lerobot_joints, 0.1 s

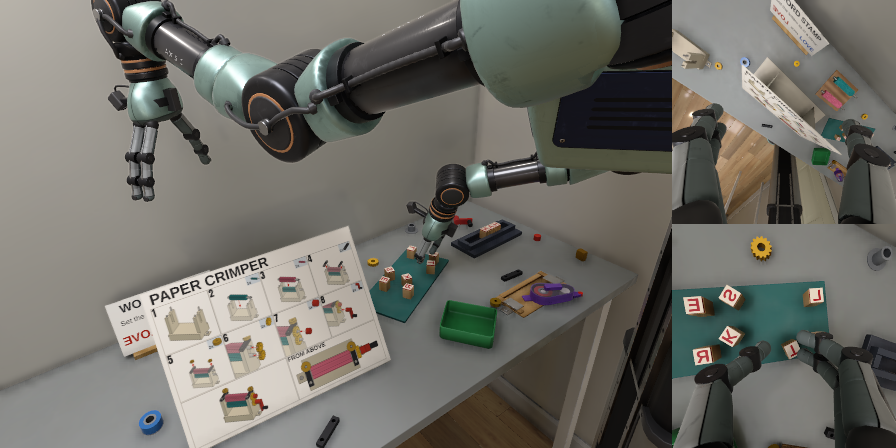R joints -29 17 105 -2 -61 115, 315 -374 875, 29 -24 -93, -26 -95 17, 28, tips 0 -23 146, 12 22 146, -12 22 147. L joints 62 -21 51 -11 -115 105, 638 40 1239, 0 0 -100, 0 -100 0, 126, tips 0 75 145, 12 -74 147, -12 -74 147. Torso joints 932. Base. Camera 132 526 1472, 37 -79 -48, -92 -38 -9
{"right_j1.pos": -29.0, "right_j2.pos": 17.2, "right_j3.pos": 105.3, "right_j4.pos": -2.2, "right_j5.pos": -60.8, "right_j6.pos": 114.6, "right_grip.pos": 23, "right_thumb_x.pos": 0.0, "right_thumb_y.pos": -23.3, "right_thumb_z.pos": 145.7, "right_index_x.pos": 11.5, "right_index_y.pos": 21.9, "right_index_z.pos": 146.4, "right_middle_x.pos": -11.5, "right_middle_y.pos": 22.4, "right_middle_z.pos": 147.1, "left_j1.pos": 62.3, "left_j2.pos": -21.3, "left_j3.pos": 51.2, "left_j4.pos": -10.8, "left_j5.pos": -114.8, "left_j6.pos": 104.5, "left_grip.pos": 100, "left_thumb_x.pos": 0.0, "left_thumb_y.pos": 75.1, "left_thumb_z.pos": 145.4, "left_index_x.pos": 11.5, "left_index_y.pos": -74.1, "left_index_z.pos": 146.5, "left_middle_x.pos": -11.5, "left_middle_y.pos": -74.1, "left_middle_z.pos": 146.5, "t1.pos": 931.7, "forward.pos": 0.0, "left.pos": 0.0, "turn_left.pos": 0.0}

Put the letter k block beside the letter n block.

{"right_j1.pos": -22.7, "right_j2.pos": 5.7, "right_j3.pos": 102.4, "right_j4.pos": -14.7, "right_j5.pos": -66.8, "right_j6.pos": 123.5, "right_grip.pos": 22, "right_thumb_x.pos": 0.0, "right_thumb_y.pos": -23.4, "right_thumb_z.pos": 145.7, "right_index_x.pos": 11.5, "right_index_y.pos": 21.4, "right_index_z.pos": 146.6, "right_middle_x.pos": -11.5, "right_middle_y.pos": 22.2, "right_middle_z.pos": 147.1, "left_j1.pos": 62.3, "left_j2.pos": -21.3, "left_j3.pos": 51.2, "left_j4.pos": -10.8, "left_j5.pos": -114.8, "left_j6.pos": 104.5, "left_grip.pos": 100, "left_thumb_x.pos": 0.0, "left_thumb_y.pos": 75.2, "left_thumb_z.pos": 145.4, "left_index_x.pos": 11.5, "left_index_y.pos": -74.1, "left_index_z.pos": 146.5, "left_middle_x.pos": -11.5, "left_middle_y.pos": -74.1, "left_middle_z.pos": 146.5, "t1.pos": 931.7, "forward.pos": 0.0, "left.pos": 0.1, "turn_left.pos": 0.0}
